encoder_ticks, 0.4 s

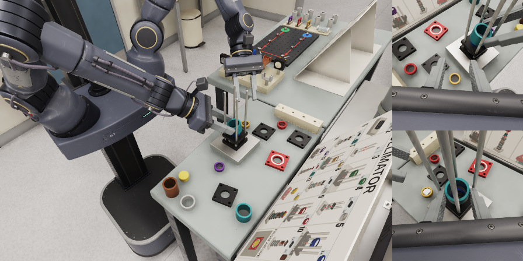R joints -23 52 17 110 24 -24 128, 472 164 100, 53 60 -60, 75 -66 0, 39. L joints 52 17 23 123 58 29 52, 444 270 120, 58 -49 -65, -64 -76 0, 38. Torso joints 584. Base. Camera 834 -220 630, -56 41 -72, 67 74 -9
1788,2642,2240,3304,2324,1775,3500,39,2635,2242,2305,3449,2712,2376,2643,38,584,0,0,2048

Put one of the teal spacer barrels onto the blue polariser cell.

1797,2657,2247,3305,2312,1761,3502,36,2635,2242,2305,3449,2712,2376,2643,38,584,0,0,2048
